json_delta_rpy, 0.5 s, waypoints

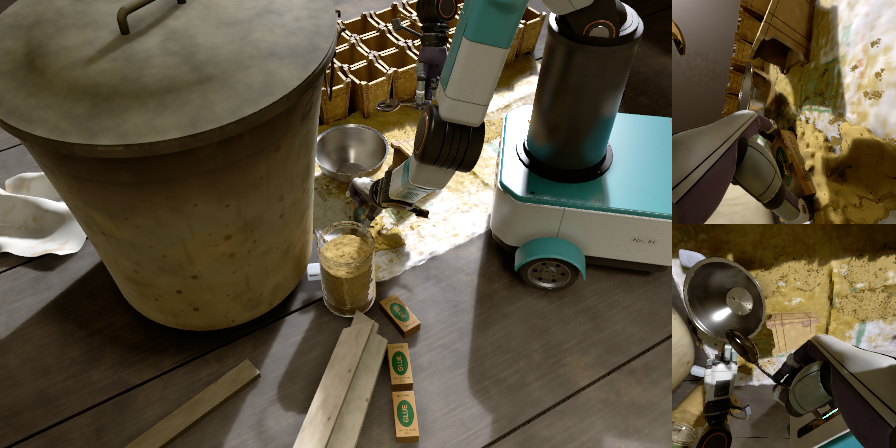R 318 -106 226, 3 95 -30, -10 -30 -95, 0, tips 16 41 120, 25 54 121, 6 55 122, -8 29 64, -17 31 56. L 428 81 33, 48 13 -87, -24 97 1, 87, tips 15 8 122, 24 -93 122, 6 -95 124, -8 -29 67, -17 -31 59. Camera 183 1193 1204, 18 -67 -72, -98 -22 -4

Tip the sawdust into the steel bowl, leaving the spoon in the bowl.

{"right": {"position": {"x": -0.6, "y": -0.4, "z": -0.6}, "thumb": {"thumb_x": 2.3, "thumb_y": 10.7, "thumb_z": -4.0}, "index": {"index_x": -2.7, "index_y": -8.3, "index_z": -2.7}, "middle": {"middle_x": -0.2, "middle_y": -3.9, "middle_z": -1.8}, "ring": {"ring_x": -0.3, "ring_y": 0.2, "ring_z": -0.9}, "little": {"little_x": 0.2, "little_y": 0.1, "little_z": 1.1}}, "left": {"position": {"x": 6.1, "y": 4.1, "z": 20.0}, "rotation": {"roll": 0.0, "pitch": 0.1, "yaw": 0.9}, "grip": 0.78, "thumb": {"thumb_x": 1.0, "thumb_y": -10.8, "thumb_z": 1.0}, "index": {"index_x": -1.0, "index_y": 11.1, "index_z": 1.2}, "middle": {"middle_x": 0.0, "middle_y": -0.2, "middle_z": 0.0}, "ring": {"ring_x": 0.1, "ring_y": -0.4, "ring_z": -1.8}, "little": {"little_x": 1.0, "little_y": -0.1, "little_z": 0.8}}}
